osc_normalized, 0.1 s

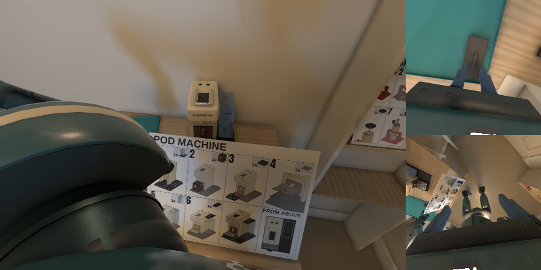R 411 -64 631, 0 0 -100, 0 -100 0, 110. L 157 563 83, 13 16 -98, 77 -64 0, 30. Base. Head 50 41. Camera 83 65 586, 48 58 -66, 77 -64 0

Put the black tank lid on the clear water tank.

[0.000, 0.000, 0.000, 0.000, 0.000, 0.000, -1.00, 0.014, 0.011, -0.049, 0.004, 0.005, 0.007, 0.46, 0.000, 0.000, 0.000, 0.000, 0.000]
